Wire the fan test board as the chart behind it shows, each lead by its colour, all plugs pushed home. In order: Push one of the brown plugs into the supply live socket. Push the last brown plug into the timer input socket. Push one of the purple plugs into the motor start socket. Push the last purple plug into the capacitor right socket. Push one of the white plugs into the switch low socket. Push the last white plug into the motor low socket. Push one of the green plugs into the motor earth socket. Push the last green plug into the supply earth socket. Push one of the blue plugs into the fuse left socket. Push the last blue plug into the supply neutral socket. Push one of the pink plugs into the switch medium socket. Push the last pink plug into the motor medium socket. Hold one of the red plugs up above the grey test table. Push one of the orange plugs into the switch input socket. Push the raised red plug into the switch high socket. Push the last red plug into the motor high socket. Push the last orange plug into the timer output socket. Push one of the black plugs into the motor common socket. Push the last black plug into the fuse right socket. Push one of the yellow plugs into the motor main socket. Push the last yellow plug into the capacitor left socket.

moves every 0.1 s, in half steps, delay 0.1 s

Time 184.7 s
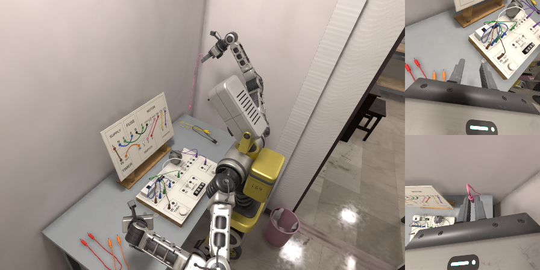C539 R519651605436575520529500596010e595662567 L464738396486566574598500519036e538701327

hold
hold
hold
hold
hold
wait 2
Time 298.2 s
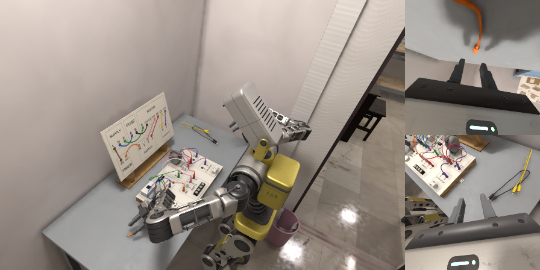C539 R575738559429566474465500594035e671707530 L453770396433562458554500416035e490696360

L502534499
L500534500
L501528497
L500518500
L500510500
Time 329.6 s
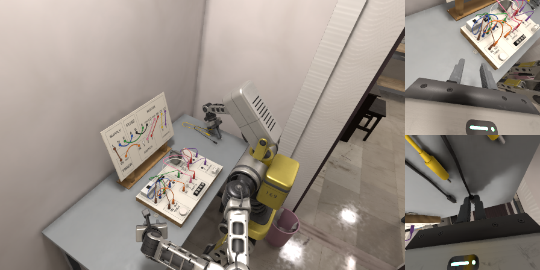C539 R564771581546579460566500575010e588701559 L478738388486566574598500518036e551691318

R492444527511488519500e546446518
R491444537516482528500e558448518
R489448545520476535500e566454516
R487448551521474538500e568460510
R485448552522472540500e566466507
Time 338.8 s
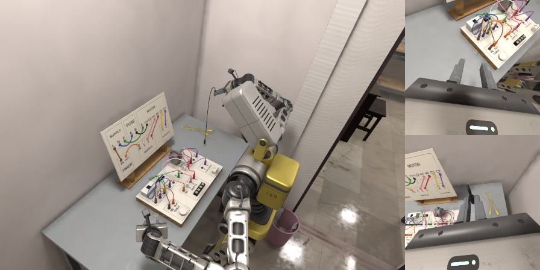C539 R540687566428562531539500592011e643687556 L478738388486566574598500518036e551691318

R472558429498502497500
R469558428498502497500
R462558427498504497500e450474517
R455558429498504497500e430464518
R448558431498504497500e412462519
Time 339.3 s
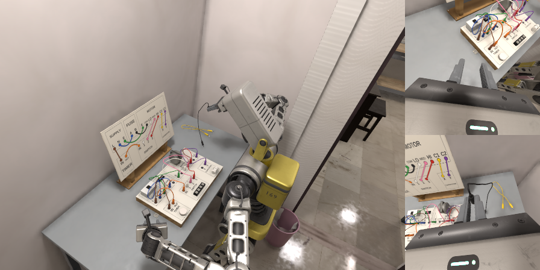C539 R531702547431565532542500591011e632681560 L478738388486566574598500518036e551691318

R445560430498504497500e394464516
R447560429498504497500
R452558426498504497500
R454558422498504497500
R456558421498506497500
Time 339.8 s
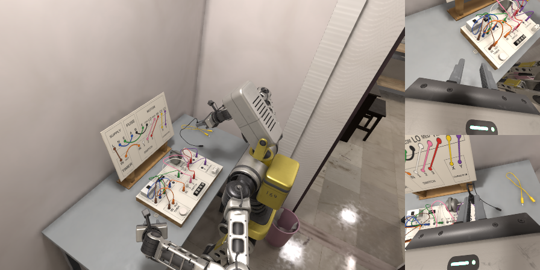C539 R517718528435568534546499589011e602675562 L478738388486566574598500518036e551691318

R462560420e372504468
R467558417497504499500e378510458
R471558415496504497500e385516450
R469560416498504497500
R473560414498504497500
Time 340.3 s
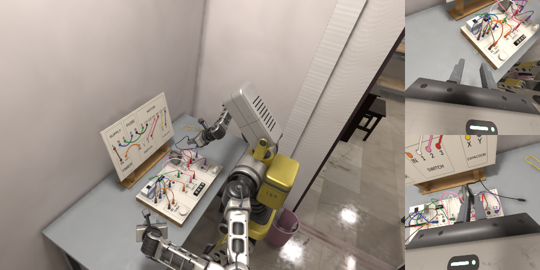C539 R508734506438570536550499587011e569678551 L478738388486566574598500518036e551691318

R478558416498504497500
R485562428e429540439
R489568444499502498500e446542445
R494572464e468544463
R495570482e484546479
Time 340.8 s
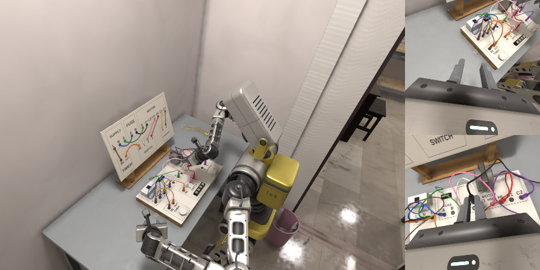C539 R504752489441572537552499585011e552690536 L478738388486566574598500518036e551691318

R497558495e493536488
R499548498e497526495
R500532500
R500518500
hold
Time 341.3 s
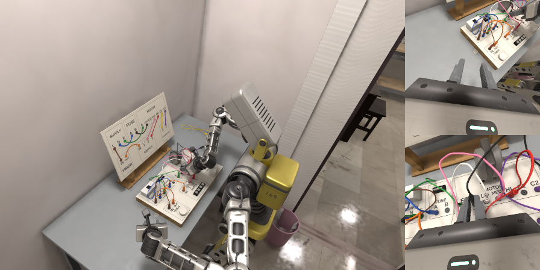C539 R504763488441572537552499585011e551697534 L478738388486566574598500518036e551691318

R500504500
hold
hold
hold
hold
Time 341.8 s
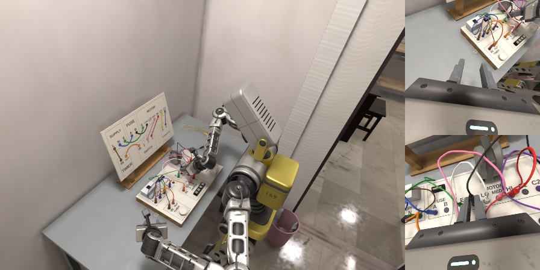C539 R504763488441572537552499585011e551697533 L478738388486566574598500518036e551691318

R498502501499494503500
R498504501500488504500
R498506501500484504500
R497506502502484503500
R498508501501490502500
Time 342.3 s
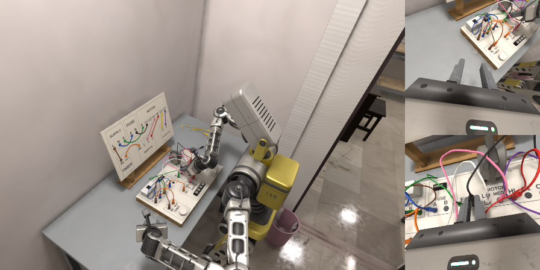C539 R503765489435570530542500591011e553697536 L478738388486566574598500518036e551691318

R500508500
R500508500
R500508500
R503506498498500497500
R507506496495500491500
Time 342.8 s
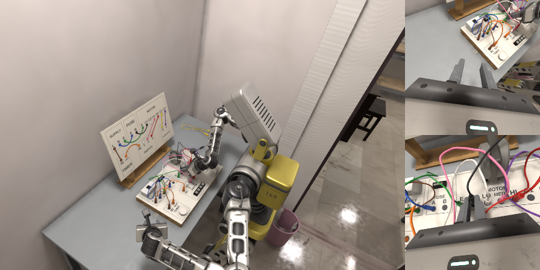C539 R503766489435570530542500591011e553698536 L478738388486566574598500518036e551691318

R512506493496500489500
R517506493494500485500e501490502
R515508494489498476500
R511508496487500473500
R507510496494500485500
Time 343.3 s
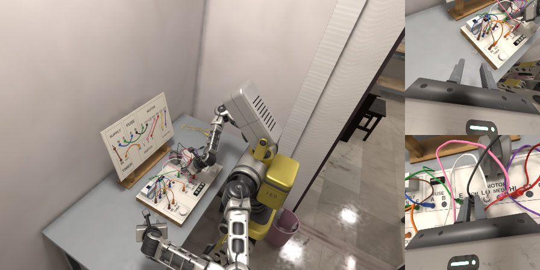C539 R505766488445580525542501591011e554695538 L478738388486566574598500518036e551691318

R503512498501500502500
R503516498
R504516500
R504520500
R504522500
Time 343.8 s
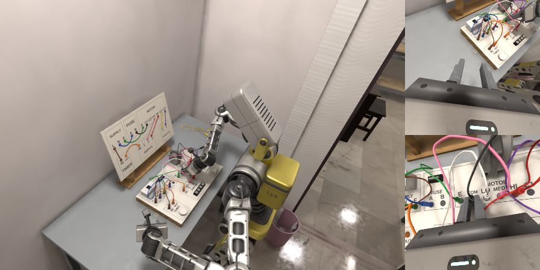C539 R505768488443578526542501591011e554697538 L478738388486566574598500518036e551691318

R503522501
R500518500
R499516503
R499518503
hold
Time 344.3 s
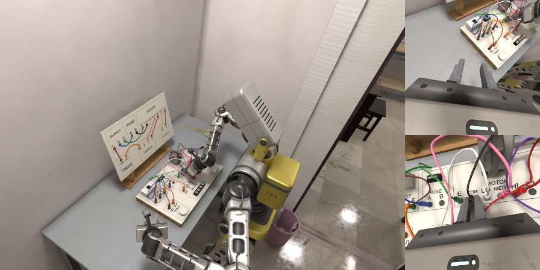C539 R505769488443578526542501591011e554697538 L478738388486566574598500518036e551691318

R501518502
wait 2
R502506499
R502498499500500496510e497490499
R502496499499500498507e497488499
Re498490501
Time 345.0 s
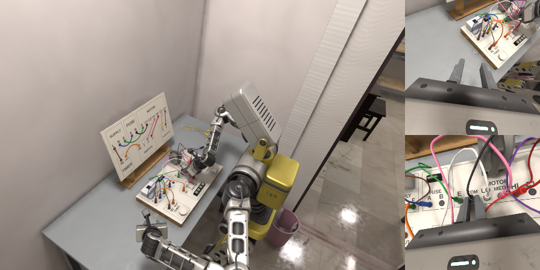C539 R505769488444579526542500591021e554696537 L478738388486566574598500518036e551691318

R500498500
R500498500
R502492499
R503484498
R505468497
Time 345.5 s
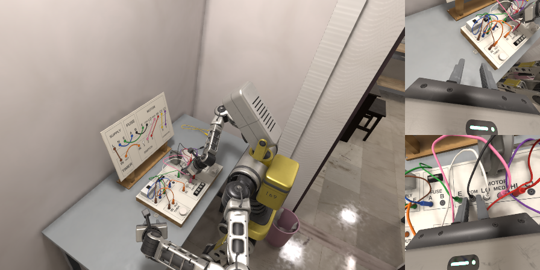C539 R505767488444579525542501591018e554695538 L478738388486566574598500518036e551692318

R507452496501498497518
R509434495497492490500
R511424499496486484500
R512426509493478474500
R517436522491470464500e553436541
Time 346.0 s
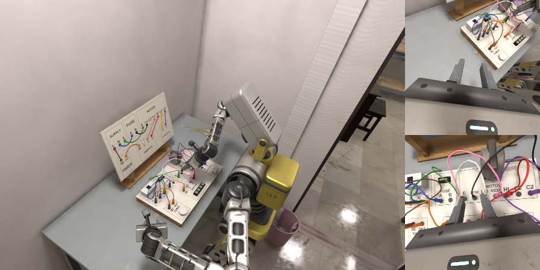C539 R508751487449584520535499594036e559683543 L478738388486566574598500518036e551692318

R523454545491462455500
R530474566491458450500
R538490584494458448500
R542498596497458449500
R544506599501456449500
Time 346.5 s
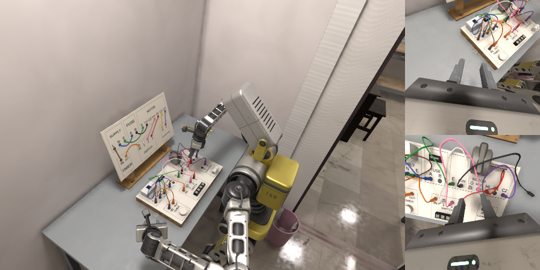C539 R516743506489599501496499600036e575677554 L478738388486566574598500518036e551692318

R543512602507456448500
R542518605513456449500e491500496
R542522605517456452500e484500493
R541526606521456452500e478506489
R538530605526458453500e474510487
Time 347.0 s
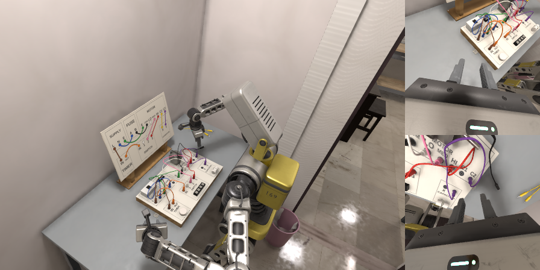C539 R527746530528595512461500592036e574679554 L478738388486566574598500518036e551691318

R533534601527460458500e477512488
R529540589526464465500e474518487
R520552569522472474500
R512562546515480482500
R506566524509488491500
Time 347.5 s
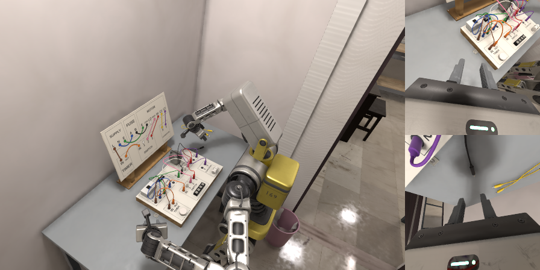C539 R534757552548578541435500576036e569684551 L478738388486566574598500518036e551691318

R502562508
R501546502
R500530500
R500516500
hold
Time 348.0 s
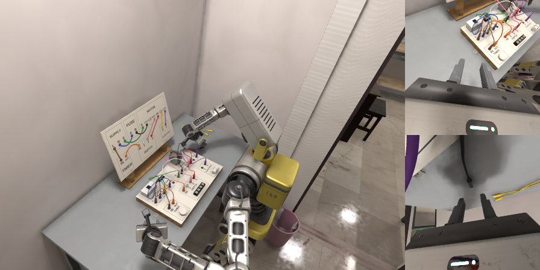C539 R535770554548575544432500574036e566691550 L478738388486566574598500518036e551691318

hold
hold
R497512499498502501485
R496524500498504501500
R497534499498504501500
R497536499499504503500
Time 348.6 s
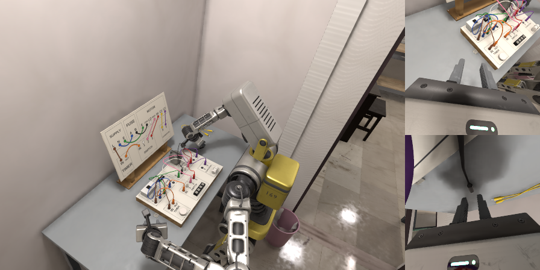C539 R534773554549576543434500575021e566694549 L478738388486566574598500518036e551691318

R497530499
R497520499
hold
hold
R500502500500500500479
